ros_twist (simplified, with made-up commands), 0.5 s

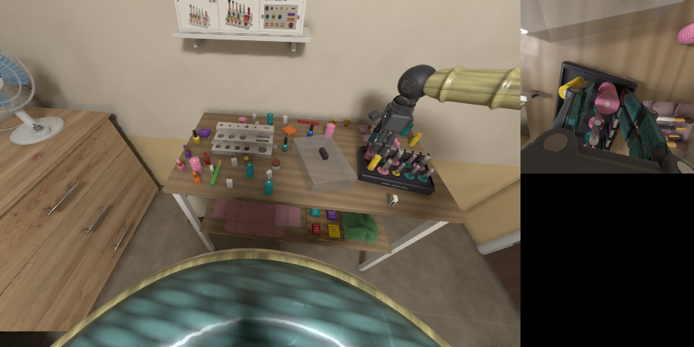R 731 -327 108, 1 -1 -100, 99 -11 1, 54. Camera 126 12 583, 63 11 -77, 18 -98 0

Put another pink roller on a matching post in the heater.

twist: {linear: {x: 0.119, y: 0.112, z: 0.048}, angular: {x: 0.00, y: 0.00, z: 0.00}}
gripper: {position: 0.054}
